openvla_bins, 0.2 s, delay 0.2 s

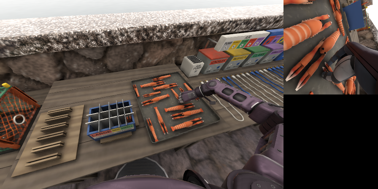R 266 44 635, -13 28 95, -95 25 -20, 10, tips 12 22 105, 13 53 106, 5 37 60, -8 34 53, -18 33 48. Base. Head -1 50. Camera 520, 0 -64 -77

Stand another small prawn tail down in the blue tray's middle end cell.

128 116 116 128 128 128 0 128 128 128 128 128 128 128 128 128 128 128 128 128 128 128 128 128 128 128 128
